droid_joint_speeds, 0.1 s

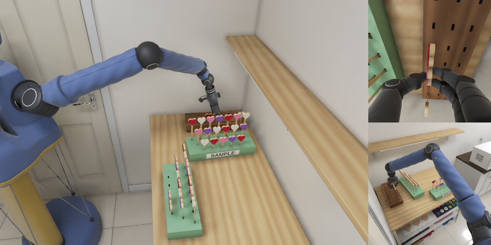R joints -47 128 9 75 -47 19 76, 790 -866 124, 15 -24 -96, 84 54 0, 7, tips 0 -16 176, 15 14 178, -15 14 178. Torso joints 698. Base. Camera -531 -1324 1119, 70 37 -61, 47 -88 0

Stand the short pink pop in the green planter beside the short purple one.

[0.04, 0.01, -0.01, 0.01, -0.03, 0.02, -0.01, 1.00, 0.000, 0.000, 0.000, 0.000, 0.000, 0.000, 0.000, 0.000, 0.000, 0.000, 0.000, 0.000, 0.00]
